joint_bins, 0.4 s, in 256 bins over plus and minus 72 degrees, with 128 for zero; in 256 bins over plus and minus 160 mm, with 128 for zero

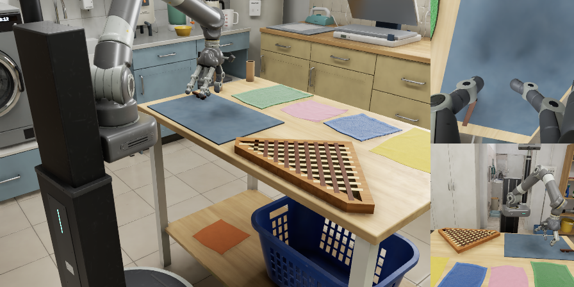R joints -40 41 -36 89 4 75 145, 621 147 83, -8 -3 -100, -98 -20 8, 44, tips 0 -43 176, 30 120 161, 0 24 179, -30 125 157. Torso joints 753. Base. Camera -572 -1050 612, 65 64 -42, 70 -72 -2

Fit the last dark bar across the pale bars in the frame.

122 146 123 102 137 142 162 36 128 139 128 128 128 128 128 127 128 128 128 128 128 128 128 128
